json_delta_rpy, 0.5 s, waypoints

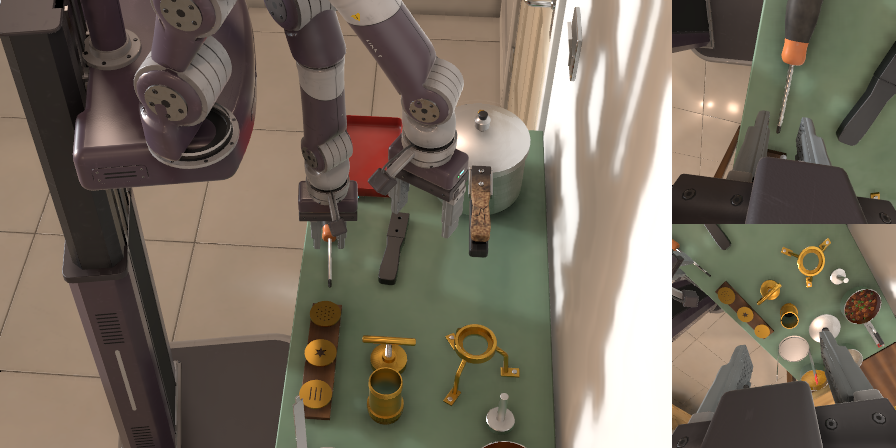R 369 -330 385, 0 0 -100, 77 -63 0, 69. L 250 -103 76, -1 1 -100, 100 -9 -1, 29. Base. Camera 185 -1315 1534, 4 65 -76, 100 -9 -2

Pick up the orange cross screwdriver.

{"left": {"position": {"x": 1.4, "y": 7.0, "z": -62.7}, "rotation": {"roll": -0.6, "pitch": -0.2, "yaw": 0.0}}, "base": {"forward": 0.1, "left": 0.0, "turn_left": 0.0}}
